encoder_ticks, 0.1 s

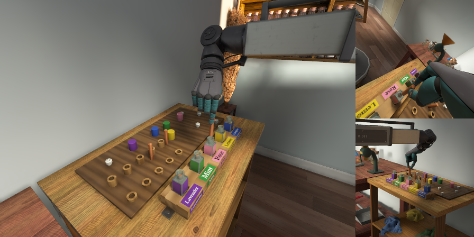R joints 8 87 162 35 -102 -110, 638 20 150, -2 2 -100, -25 97 2, 0, tips 16 41 122, 16 63 122, 7 33 70, -8 29 64, -18 31 57. Torso joints 684. Camera 498 428 367, 47 -75 -46, -85 -52 -2
2138,3035,162,2450,890,801,0,16,41,122,16,63,122,7,33,70,-8,29,64,-18,31,57,684

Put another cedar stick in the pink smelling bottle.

2141,3024,170,2460,878,806,0,17,52,117,17,53,120,7,32,71,-9,29,63,-16,31,58,684
